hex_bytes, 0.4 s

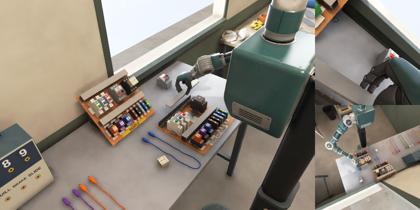R 116 804 1045, -1 100 1, -78 -2 63, 26, tips 15 24 124, 24 65 126, 6 66 125, -9 40 58, -21 39 53. Base. Camera 883, -2 65 76, 100 3 0

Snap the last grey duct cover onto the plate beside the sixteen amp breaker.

BAA6E29328047F3818E228008008008008008008008008007F58147EF800800800800800800
